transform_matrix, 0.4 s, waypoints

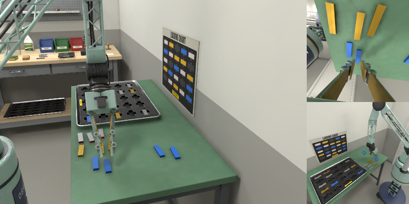R 446 81 65, -1 -56 -83, 100 -1 0, 26. Base. Camera 380 -812 651, 26 88 -39, 96 -28 0
matrix: 0.010 1.000 -0.006 0.446 0.825 -0.012 -0.565 0.081 -0.565 0.001 -0.825 0.065; gripper: 0.026
base: 0.000 0.000 0.000

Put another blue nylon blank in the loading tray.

matrix: 0.011 1.000 -0.005 0.445 0.819 -0.012 -0.574 0.073 -0.574 0.003 -0.819 0.052
